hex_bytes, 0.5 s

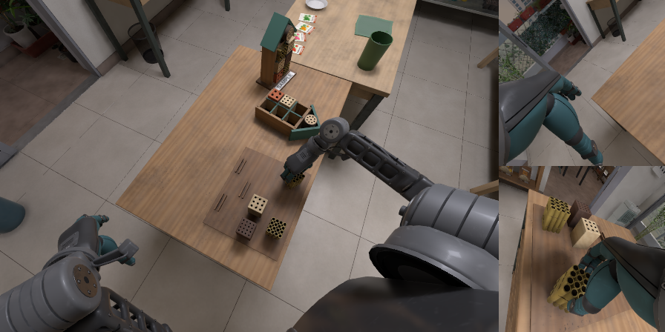R 168 712 293, -1 100 0, -87 -1 -50, 52, tips 15 12 124, 24 79 125, 6 78 126, -10 40 66. L -290 476 43, 0 100 0, 71 0 -70, 96, tips 15 12 123, 21 -106 124, 4 -106 125, -13 -107 122. Base. Camera 794, 0 91 42, 100 0 0

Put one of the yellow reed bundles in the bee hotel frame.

7FF801728800800800A5680C8C27E68047897F48017BA7E98008017C1800800800800800800000800800800800800800800800800800800800800800800
